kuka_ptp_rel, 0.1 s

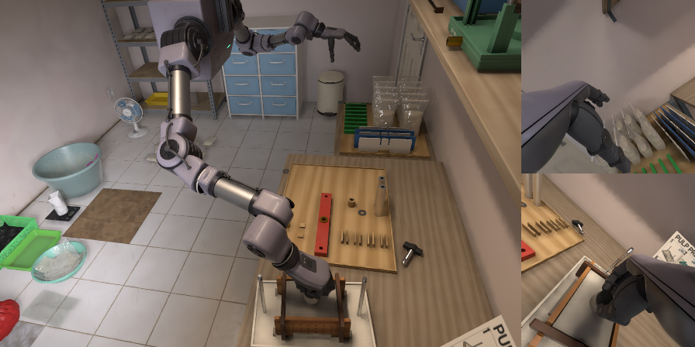R joints 11 55 64 74 -55 -35, 459 -666 134, -2 -1 -100, 99 13 -2, 24, tips 15 26 124, 22 65 125, 5 65 125, -12 43 56, -28 40 51. L joints -8 51 132 19 -57 39, 499 380 347, 43 0 -90, -90 0 -43, 96, tips 15 12 123, 26 -105 124, 5 -106 125, -16 -106 122, -40 -102 103. Torso joints 558. Base. Camera 503 -1161 872, -22 77 -61, 97 21 -8

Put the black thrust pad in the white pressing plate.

R: GRIP(9.8)
R: SET_thumb({thumb_x 0.0, thumb_y -4.0, thumb_z 0.5})
R: SET_index({index_x 0.0, index_y 1.6, index_z 0.0})
R: SET_middle({middle_x 0.0, middle_y 2.5, middle_z 0.5})
